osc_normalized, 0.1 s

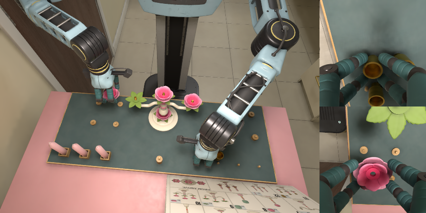R 437 -213 136, 0 0 -100, 100 6 0, 41, tips 19 -28 131, 19 29 131, -19 28 131, -19 -28 131. L 598 114 46, 0 0 -100, -100 8 0, 14, tips 19 16 131, 19 -15 131, -19 -15 131, -19 15 131. Base. Camera 783 -6 696, -48 -5 -87, -9 100 -1

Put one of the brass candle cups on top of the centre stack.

[0.033, 0.077, 0.057, 0.008, 0.005, -0.006, 0.53, 0.000, 0.000, 0.000, 0.000, 0.000, 0.000, 0.000, 0.000, 0.000, 0.000, 0.000, 0.000, 0.000, 0.000, 0.000, 0.000, 0.000, 0.000, 0.88, 0.000, -0.006, 0.000, 0.000, 0.008, 0.000, 0.000, 0.009, 0.000, 0.000, -0.009, 0.000, 0.000, 0.000, 0.000]
